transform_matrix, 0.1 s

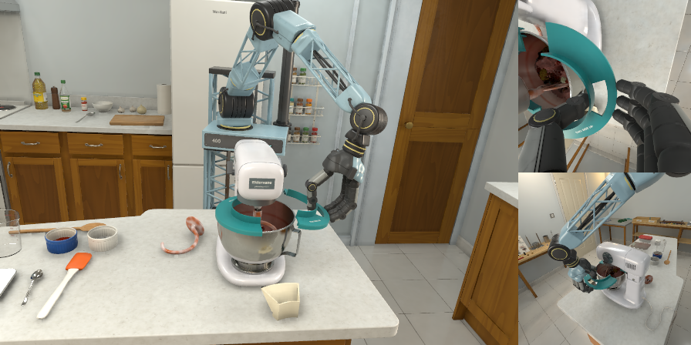R 674 372 211, 7 -32 -94, -22 92 -33, 42, tips 0 -35 176, 30 27 178, 0 31 178, -30 27 178. Camera 1677 272 675, -93 -9 -35, -12 99 6
matrix: -0.973 -0.217 0.073 0.674 -0.229 0.918 -0.323 0.372 0.002 -0.331 -0.944 0.211; gripper: 0.042; thumb: 0.000 -0.035 0.176; index: 0.030 0.027 0.178; middle: 0.000 0.031 0.178; ring: -0.030 0.027 0.178

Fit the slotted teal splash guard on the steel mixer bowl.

matrix: -0.973 -0.215 0.077 0.679 -0.229 0.907 -0.353 0.348 0.006 -0.362 -0.932 0.208; gripper: 0.028; thumb: 0.000 -0.026 0.174; index: 0.030 0.024 0.177; middle: 0.000 0.027 0.177; ring: -0.030 0.023 0.177
